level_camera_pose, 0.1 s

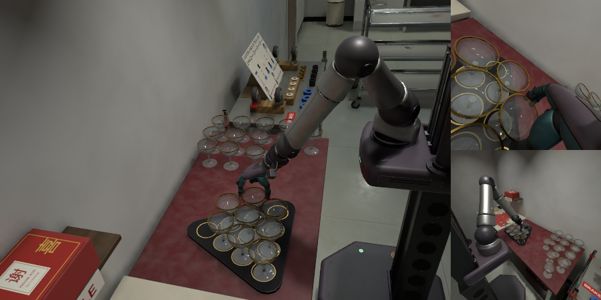R 23 847 979, 0 100 1, -94 0 35, 76, tips 15 3 125, 24 97 126, 6 91 125, -10 43 56, -22 42 51. Base. Camera 960, -5 56 83, 100 9 0
R506712495500600501406500535076t500500500i500500500m500500500r500500500l500500500 B500500500

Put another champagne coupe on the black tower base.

R506712495501600500406500535085t500492500i500503500m500509500r500499502l501499501
